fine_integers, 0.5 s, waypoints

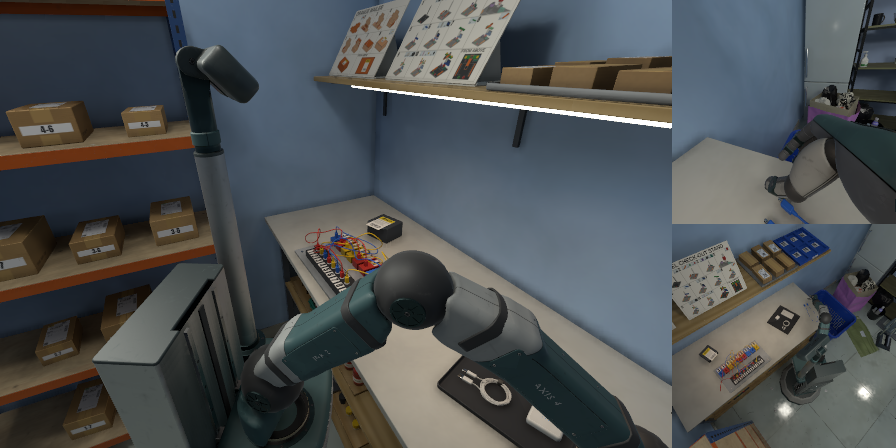R 759 -146 135, 58 38 -72, 52 -85 -3, 16, tips 15 25 124, 15 69 126, 6 44 75. Base. Camera 219 -406 742, -8 89 -45, 100 7 -3
75872,-14611,13538,-26161,-7236,-10435,1638,1478,2501,12426,1517,6887,12569,620,4390,7462,0,0,0

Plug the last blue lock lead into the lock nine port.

76031,-18438,6498,-26423,-6530,-10671,1666,1489,2442,12506,1504,6910,12567,586,4409,7478,-5,0,3
